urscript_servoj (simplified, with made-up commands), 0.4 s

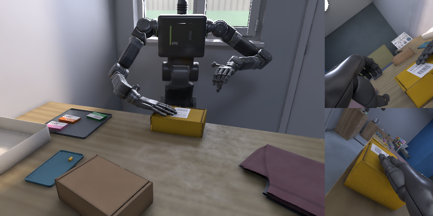R joints 33 28 -31 75 91 -61 -68, 513 -118 823, 12 37 -92, 27 88 39, 30, tips 55 104 74, 27 143 97, 5 154 101, -18 145 97, -39 121 88. L joints 5 59 -29 132 -5 -25 58, 433 164 972, 61 -34 -72, -63 34 -69, 52, tips 15 -13 124, 21 -80 125, 4 -80 125, -13 -81 122, -28 -82 109. Torso joints 325. Base. Camera 1510 -53 1321, -92 -4 -40, -4 100 0
right: servoj([0.5711, 0.4973, -0.5376, 1.3151, 1.5924, -1.0687, -1.1859])
right: rq_move(176)
right: set_thumb([0.055, 0.104, 0.074])
right: set_index([0.027, 0.143, 0.097])
right: set_middle([0.005, 0.154, 0.101])
right: set_ring([-0.018, 0.145, 0.097])
right: set_little([-0.039, 0.121, 0.088])
left: servoj([0.0945, 1.0242, -0.5129, 2.2964, -0.0931, -0.4317, 1.0063])
left: rq_move(118)
left: set_thumb([0.015, -0.013, 0.124])
left: set_index([0.021, -0.080, 0.125])
left: set_middle([0.004, -0.080, 0.125])
left: set_ring([-0.013, -0.081, 0.122])
left: set_little([-0.028, -0.082, 0.109])
set_torso([0.325])
set_base([0.000, 0.000, 0.0000])

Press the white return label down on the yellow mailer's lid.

right: servoj([0.5653, 0.4858, -0.5404, 1.2845, 1.5898, -1.0620, -1.2136])
right: rq_move(177)
right: set_middle([0.004, 0.153, 0.102])
right: set_ring([-0.018, 0.146, 0.096])
right: set_little([-0.041, 0.123, 0.084])
left: servoj([0.0963, 1.0241, -0.5141, 2.2952, -0.0920, -0.4312, 1.0058])
left: set_thumb([0.015, -0.014, 0.124])
